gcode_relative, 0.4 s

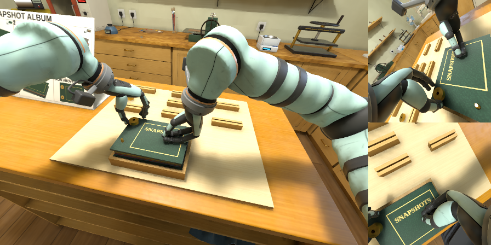R 491 -30 78, 12 78 -62, -9 -61 -79, 0, tips 13 33 104, 20 41 105, 5 37 104. L 573 52 81, 0 0 -100, -52 85 0, 33, tips 14 -14 105, 20 -60 106, 5 -60 105. Base. Head -10 23. Camera 253 -15 334, 73 -16 -66, -17 -98 6

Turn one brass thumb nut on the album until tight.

T1 G91 G1 X0.1 Y-0.2 Z-0.1
T2 G91 G1 X-10.6 Y7.4 Z-0.8 A0.0 B0.0 C0.0 S29.4
T2 M100 (thumb) 0.4 -0.2 -0.3
